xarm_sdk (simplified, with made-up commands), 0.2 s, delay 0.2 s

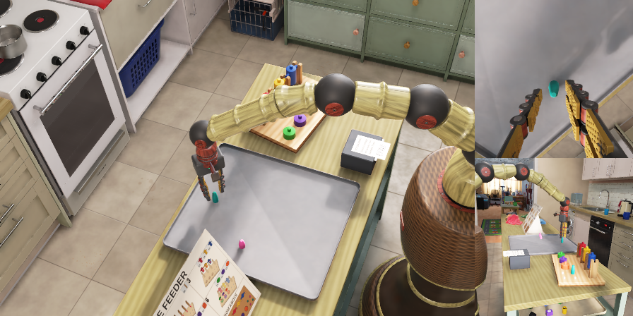R 810 -74 68, 0 0 -100, 91 42 0, 38. Base. Camera 557 1011 1580, 9 -63 -77, -100 -6 -7
arm.set_servo_cartesian([809.8, -73.9, 67.9, -179.9, -0.1, 114.9])
arm.set_gripper_position(247)
base.move(0.0, 0.0, 0.0)

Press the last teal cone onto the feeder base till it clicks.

arm.set_servo_cartesian([809.7, -75.7, 36.1, -180.2, -0.1, 115.0])
base.move(-0.1, -0.2, 0.0)
